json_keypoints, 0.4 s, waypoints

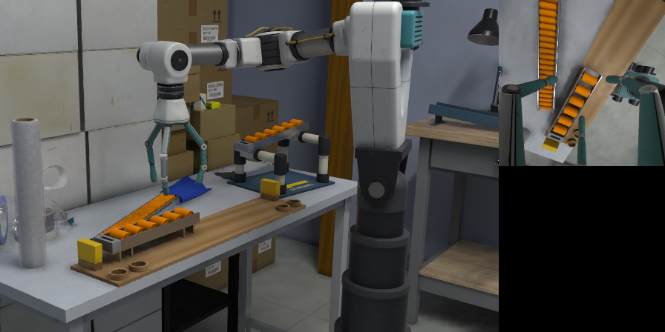R 501 -40 885, -1 -3 -100, -96 29 0, 111, tips 0 -62 200, 53 31 200, -54 31 200. Base. Camera -218 1335 1307, 35 -91 -24, -93 -36 2
{"arm": {"points": [502.2, -37.2, 1004.9, 564.3, -59.3, 885.1, 438.4, -21.5, 884.9], "thumb": [0.0, -62.4, 199.7], "index": [53.5, 30.8, 199.5], "middle": [-53.9, 31.0, 199.7]}, "base": [0.0, 0.0, 0.000]}

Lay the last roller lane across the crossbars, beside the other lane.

{"arm": {"points": [509.5, 64.1, 971.0, 573.4, 46.0, 851.4, 446.5, 80.9, 850.7], "thumb": [0.0, -62.7, 199.7], "index": [53.8, 30.9, 199.5], "middle": [-53.6, 31.1, 199.6]}, "base": [0.0, -0.1, 0.000]}
